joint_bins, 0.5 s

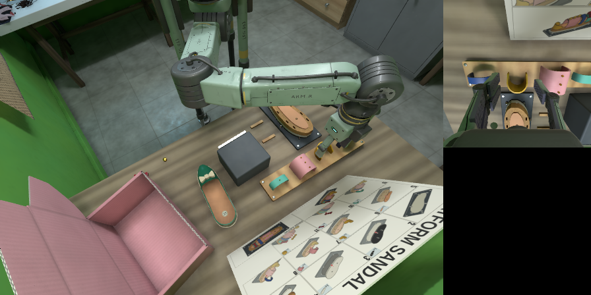R joints 23 103 -84 91 103 -95 53, 723 214 878, 0 0 -100, 28 -96 0, 65. Torso joints 581. Base. Camera 945 -100 1441, -48 2 -88, 24 96 -11

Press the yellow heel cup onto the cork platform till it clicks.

129 121 123 133 121 133 130 139 128 128 128 128
